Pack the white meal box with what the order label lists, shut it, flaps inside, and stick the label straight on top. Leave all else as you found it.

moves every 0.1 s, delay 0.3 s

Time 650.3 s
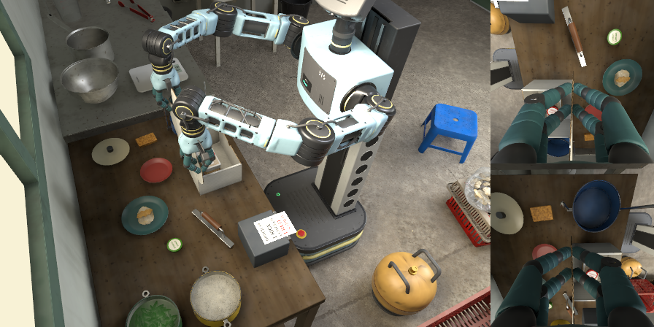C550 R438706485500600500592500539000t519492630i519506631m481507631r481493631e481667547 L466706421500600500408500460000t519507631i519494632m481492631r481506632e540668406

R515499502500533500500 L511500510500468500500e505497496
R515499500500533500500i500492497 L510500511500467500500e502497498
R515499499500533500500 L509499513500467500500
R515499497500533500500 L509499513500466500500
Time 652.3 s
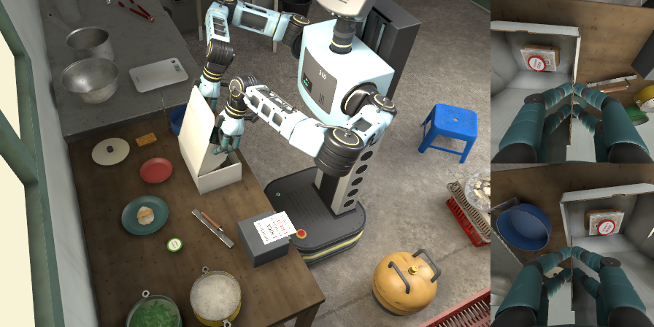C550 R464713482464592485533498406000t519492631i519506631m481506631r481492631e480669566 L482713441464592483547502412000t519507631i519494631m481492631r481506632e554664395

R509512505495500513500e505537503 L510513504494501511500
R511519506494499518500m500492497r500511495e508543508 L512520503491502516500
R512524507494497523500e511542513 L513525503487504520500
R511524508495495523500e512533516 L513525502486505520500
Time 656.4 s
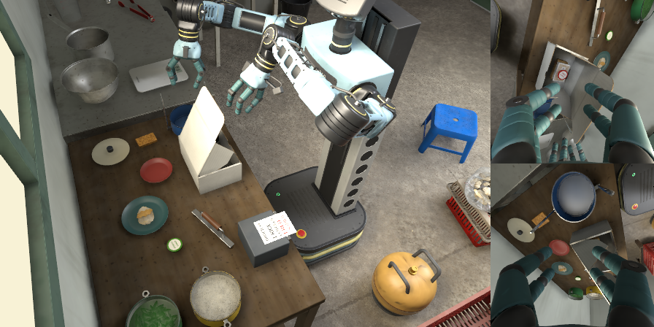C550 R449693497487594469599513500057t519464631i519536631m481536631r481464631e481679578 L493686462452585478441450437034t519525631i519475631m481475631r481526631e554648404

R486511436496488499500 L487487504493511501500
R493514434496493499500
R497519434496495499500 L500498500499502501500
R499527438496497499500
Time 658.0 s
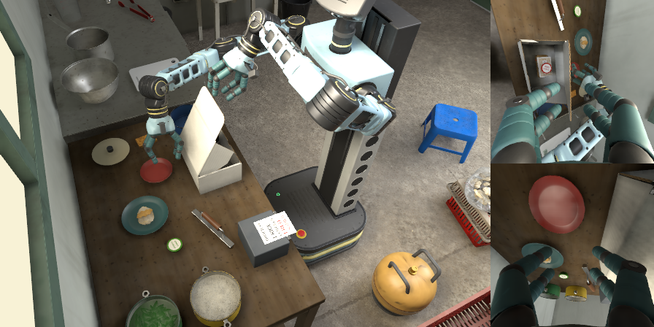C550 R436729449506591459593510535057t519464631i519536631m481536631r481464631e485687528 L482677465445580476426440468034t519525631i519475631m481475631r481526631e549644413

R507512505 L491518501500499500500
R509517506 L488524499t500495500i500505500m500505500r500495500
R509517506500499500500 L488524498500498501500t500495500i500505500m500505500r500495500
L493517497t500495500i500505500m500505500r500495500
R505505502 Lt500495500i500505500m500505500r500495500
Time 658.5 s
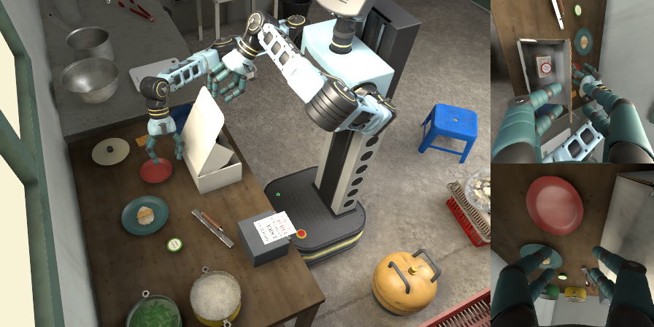C550 R437730449506591459593510536057t519464631i519536631m481536631r481464631e484688530 L480679465445580476426440468028t519522631i519478631m481478631r481522631e548645413

L501502500500500500500t500495500i500505500m500505500r500495500
Lt500495500i500505500m500505500r500495500
Lt500495500i500505500m500505500r500495500
L501499500t500495500i500505500m500505500r500495500
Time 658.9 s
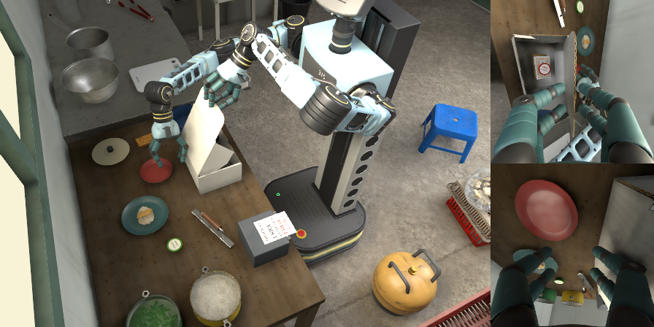C550 R438735451507591459593510537056t519464631i519536631m481536631r481464631e482692534 L477686465445580475427440467016t519516631i519483631m481484631r481517631e546648413

Ri500500499 Lt500495500i500505500m500505500r500495500
Lt500495500i500505500m500505500r500495500
Lt500496500i500505500m500505500r500495500
Lt500499499i500501499m500502499r500498499
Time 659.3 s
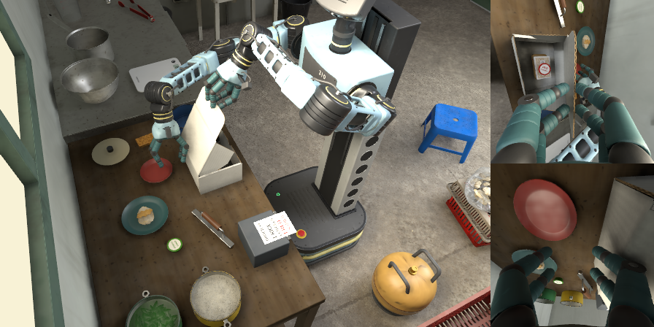C550 R439735451507591459593509537056t519464631i519536631m481536631r481464631e482692533 L477686465445580475427440467005t519510631i519489631m481489631r481511631e546648413

Lt500494497i500508496m500509496r500492496
Ri500501500 Lt500489494i500515492m500516491r500486492
Lt500487493i500518490m500519489r500482490
Lr500483491
Lt500488494m500518490
Li500517491
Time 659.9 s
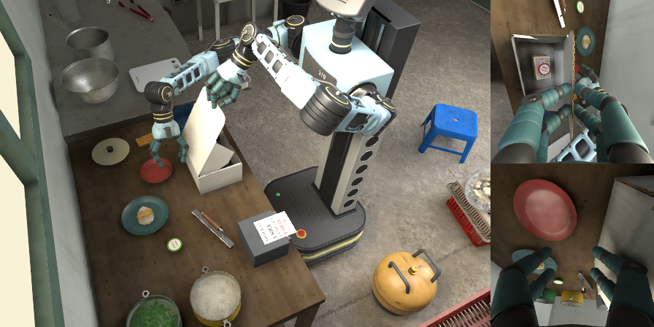C550 R439735451507591459593509537056t519464631i519536631m481536631r481464631e482692533 L477686465446580475427440467000t519506631i519493631m481493631r481507631e546648413

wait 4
L501498500
hold
hold
hold
L508503503499500502500
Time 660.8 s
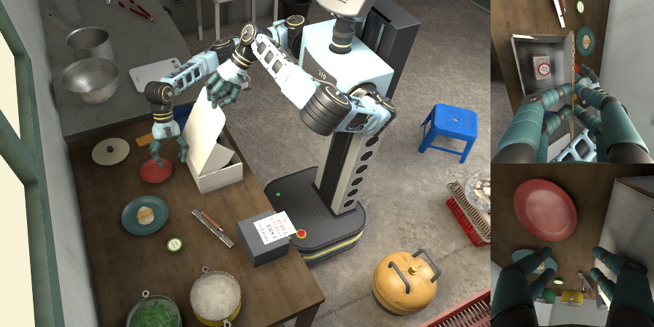C550 R439735451507591459593510537056t519464631i519536631m481536631r481464631e482692534 L477686464446580475427440467000t519506630i519493630m481493631r481506630e546648413

L513507506498500503500
L518511508498500505500
L518513508497500507500e504497500
L518515507496500509500
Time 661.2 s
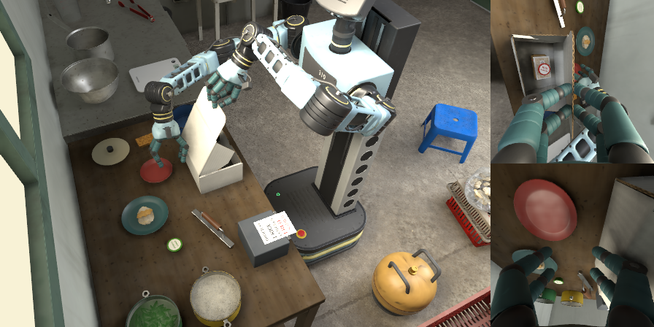C550 R439735451507591459593510537056t519464631i519536631m481536631r481464631e482692534 L478686465445580475427439468000t519506630i519493630m481493631r481506630e546648413

L516516507495500511500
L514518506495500511500
L513520505495500512500
L511522505495500512500
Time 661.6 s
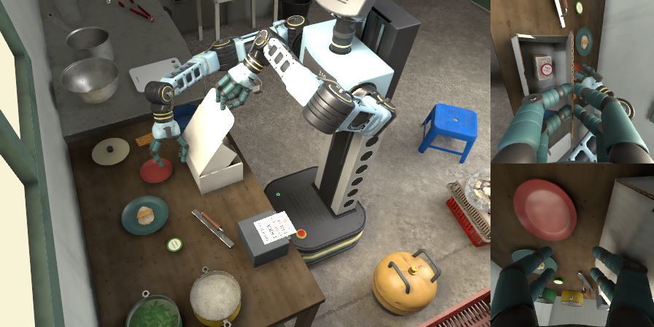C550 R439735451507591459593510537056t519464631i519536631m481536631r481464631e482692534 L484691468438573472433432470000t519506630i519493630m481494630r481506630e547647413

Ri500501501 L510523504494500512500
Ri500503501 L508524503494500512500
Ri500505501 L506524502495500512500
Ri500507500 L503525501496500510500
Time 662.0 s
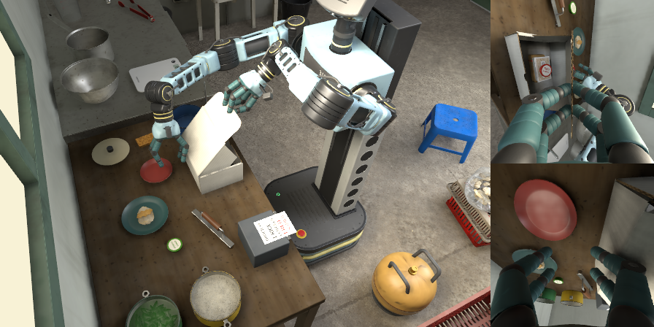C550 R439735451507591459592510537053t519464631i519533630m481536631r481464631e482692533 L488697470428561468444421475000t519506630i519493630m481493630r481506630e546646415

Ri500508500 L500525500497500508500
Ri500508500 L498524499497500505500t500490495r500485492
Ri500508500 L496521498498500504500
L497515499t500491496m500520489r500487494
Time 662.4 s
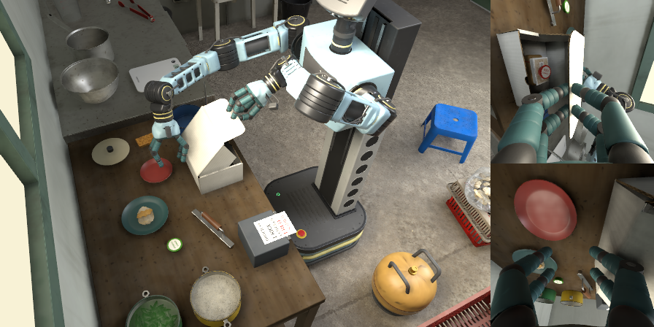C550 R439735451507591459592510537053t519464631i519532631m481536631r481464631e483692533 L490704470420548464456412480000t519505630i519492631m481492631r481505630e543646420

Ri500508500
Li500521488m500522488
Ri500509500
hold
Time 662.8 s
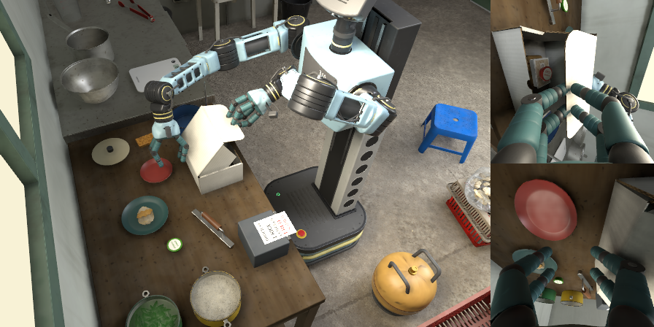C550 R439735451507591459592510537054t519464631i519534631m481536631r481464631e483692533 L490710470417542463462409483000t519505629i519490632m481490632r481505629e539649424

Ri500510500 L497504499t500493497i500517491m500517491r500490496
L497507499t500498500i500506498m500506498r500497499
Ri500511500 L497511499t500501500i500499500m500499500r500501500
L497513499t500503500i500497499m500498499r500503500
L498513499t500506501i500497499m500497499r500506501
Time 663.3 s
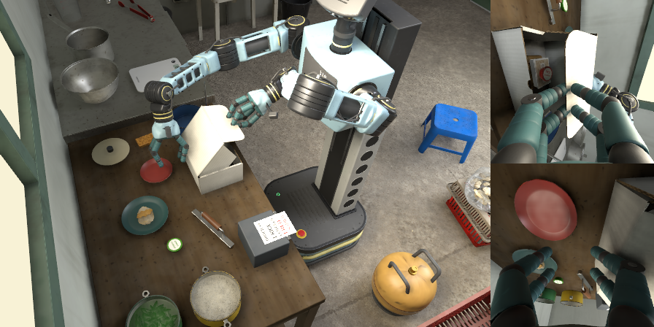C550 R439735451507591459592510537054t519464631i519534631m481536631r481464631e483692533 L490710470417541463462409483000t519505629i519490632m481490632r481505629e538649425

Ri500507499 L499511499501500497500t500520501i500487497m500486497r500520501
Ri500505499 L499510500501500497500t500525501i500480497m500479497r500529501
Ri500503499 L500509500502500496500t500522500i500484498m500483498r500530500
Ri500502500 L500509500502500496500t500509501i500492500m500492500r500524499
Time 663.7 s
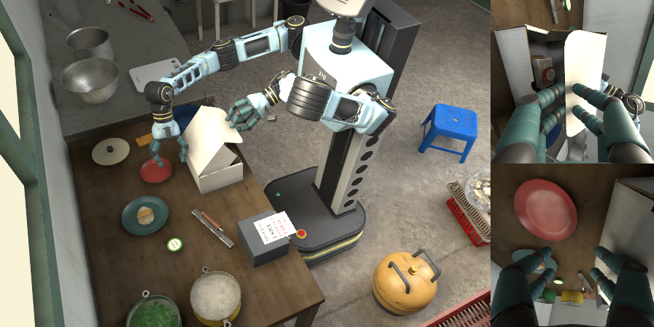C550 R439735451507591459592510537060t519464631i519539631m481536631r481464631e483692533 L489714470417543463461410483008t519508629i519484633m481485633r481508629e537651425

Ri500501500 L500509500503500495500t500502501i500499501m500500501r500516499
Ri500501500 L499510499503500495500t500497500i500504500m500505500r500496500e500503496
Ri500499500 L498512499502500495500t500492499i500511499m500511498r500481500
L498512499501500496500t500491499i500511498m500511498r500478500
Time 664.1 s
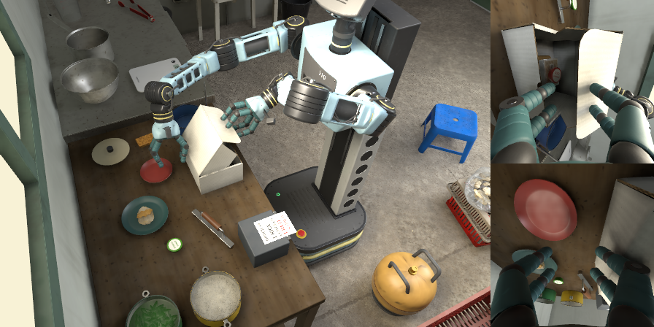C550 R439735451507591459593510537061t519464631i519540631m481536631r481464631e482692533 L489718470419547464457411481049t519533630i519468630m481467631r481538630e536652425

Ri500498500 L498512499t500492499i500511498m500511498r500482499
Ri500498500 L497511499501500499500t500504501i500493501m500493501r500502501
Ri500498500 L497511498t500507501r500508501
Ri500498500 L497511498t500508501
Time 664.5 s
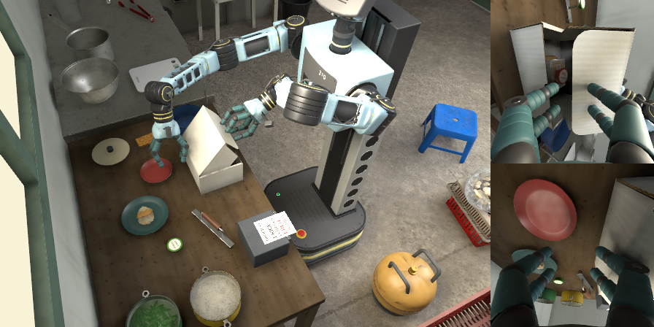C550 R439735451507591459593510537060t519464631i519540631m481536631r481464631e482692533 L488722469422552465453414479036t519527630i519475630m481475630r481529630e536653424

Ri500498500 Lt500506501r500504501
Lr500501500
L500501500
Lt499500500
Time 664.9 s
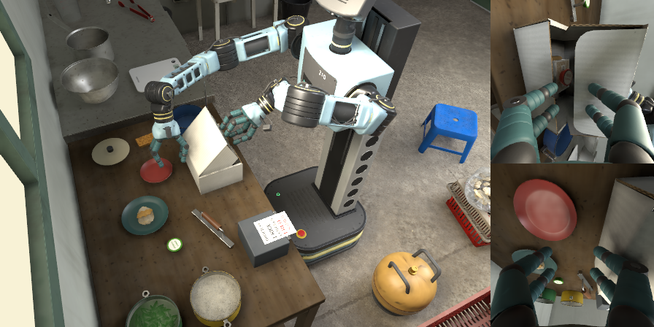C550 R439735451507591459593510537058t519464631i519538631m481536631r481464631e482692533 L487725469423553465452415478045t519531631i519471631m481471631r481530631e535656424

Lt500499500
R501499501 Lt500498500
R503491501 L501500499
R505480502 L502500498500501500500t500498499
R511471503500501500500 Lt500498499
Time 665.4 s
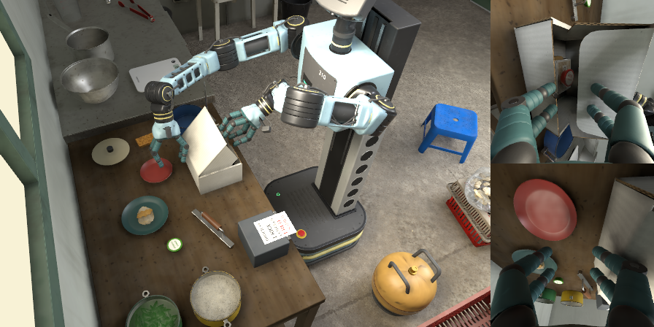C550 R439735451507591459593510537057t519464631i519536631m481536631r481464631e482692533 L486726469423553465452415478049t518534632i519469631m481469631r481531631e534656424

R517468504 L502500498500501500500
R522468506 Lt500499500
R525469507
R526471507
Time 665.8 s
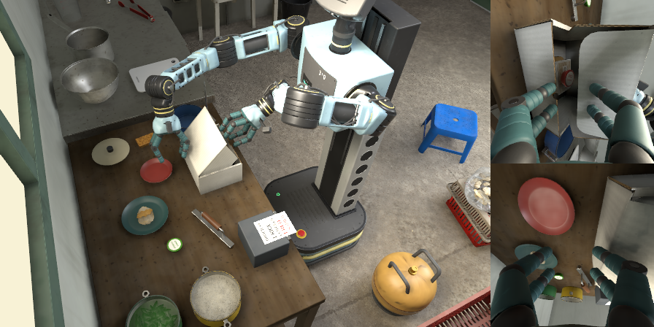C550 R441729451506591459593510536057t519464631i519536631m481536631r481464631e482690535 L487726468422553466452415479047t518531631i519469631m481469631r481531631e535656424

R527472507
R525476507
R522481506
R519488506 Lt500500501
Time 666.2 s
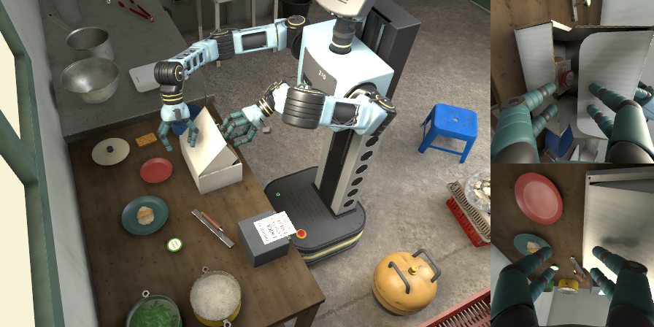C550 R449718453506591459593510535057t519464631i519536631m481536631r481464631e480688541 L487727468422553466452415479046t518531631i519469631m481469631r481531631e535656423

R518494505
R517501506 L502504501
R516508506 L505510502
R515513506 L507512503
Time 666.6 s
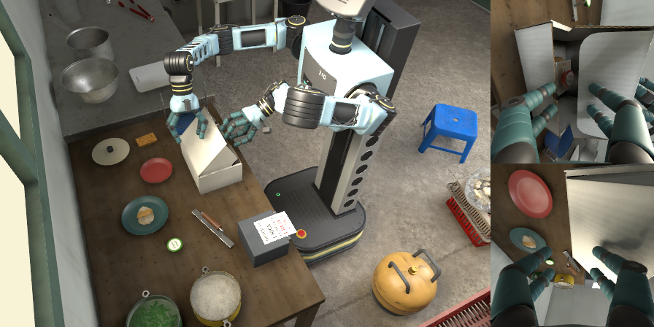C550 R456712456506591459593510536057t519464631i519536631m481536631r481464631e479686546 L487726468422553466452415479046t518531631i519469631m481469631r481531631e535656423

R514516506 L508510504
R513517505i500505501 L512504505
R511518505i500506501 L516497507
R510519504i500507501 L519488508t501502500
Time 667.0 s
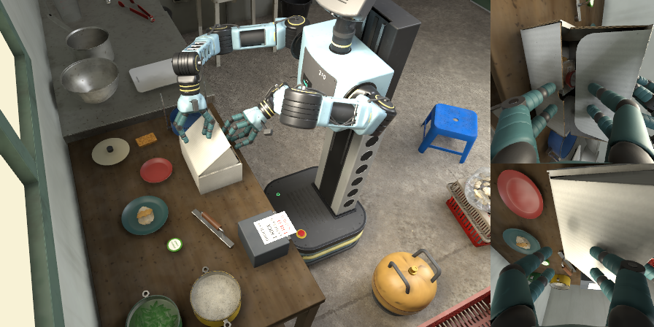C550 R461715457506591459593510536052t519464631i519532630m481536631r481464631e478688550 L488730469422553466452415479045t518530632i519469631m481469631r481531631e534657424

R509520504i500508501 L520480509
R507519503i500507500 L516477507t500501499
R506518502i500506500 L512478505
R504516501 L508482503
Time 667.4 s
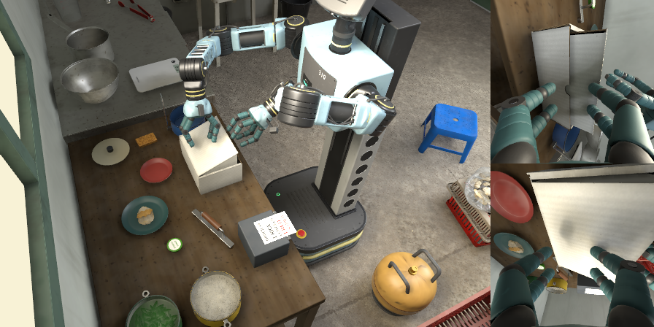C550 R465721459506591459593510536054t519464631i519534631m481536631r481464631e478691553 L493728471422553466452415479046t519531632i519469631m481469631r481531631e533658426

R503513501 L506484502
R502508501 L503482501
Ri500501500 L500479500
R501492500 L499483499
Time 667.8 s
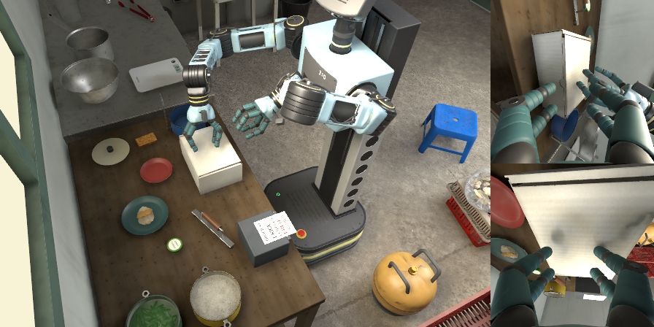C550 R466727460506591459593510536059t519464631i519539631m481536631r481464631e478694555 L497721473422553466451415479047t519531631i519469631m481469631r481531631e535654426

R501480500i500500501 L499490499
R501470500i500498500
R501468500i500497500
R501476500
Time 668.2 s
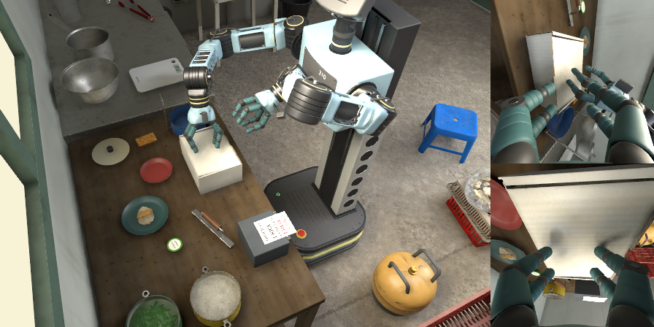C550 R466727460507591459593509536059t519464631i519539631m481536631r481464631e479695555 L497715473422553466451415479047t519531631i519469631m481469631r481531631e537651424

hold
R501496500
hold
hold
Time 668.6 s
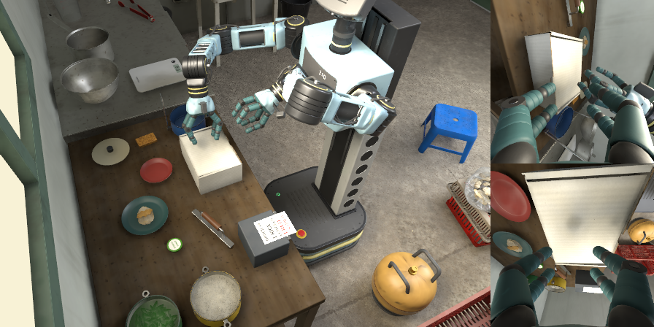C550 R466718460506591459593510536057t519464631i519537631m481536631r481464631e478691554 L497714473422553466452415479047t519531631i519469631m481469631r481531631e537651423

hold
hold
R501500499
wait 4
B498498506
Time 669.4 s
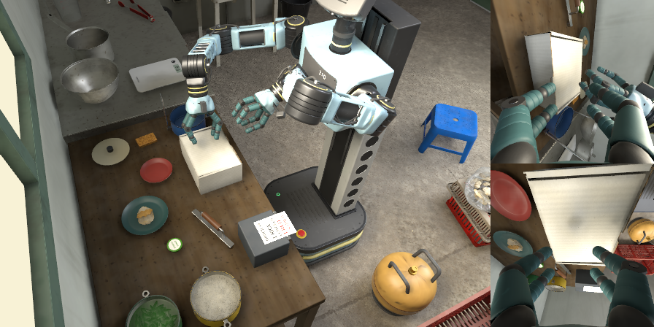C550 R466718460507591459593510536057t519464631i519537631m481536631r481464631e478690554 L497715473422553466452415479047t519531631i519469631m481469631r481531631e537651423

B495495519
B491490536
B488486551
B486483563
B484481570
B483480573
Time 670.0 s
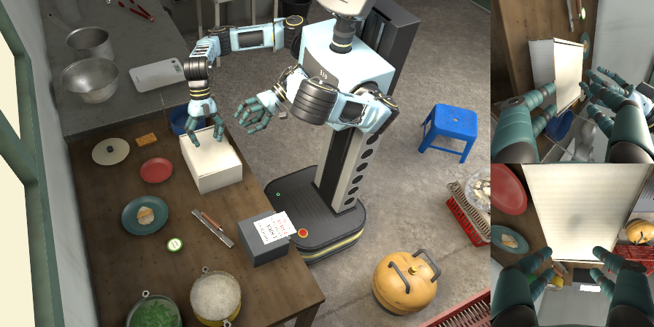C550 R470718456509591459591509540057t519464631i519537631m481536631r481464631e477690551 L500715470424553462453415476047t519531631i519469631m481469631r481531631e543651424

B483480572
B485482567
B487484557
B490488544
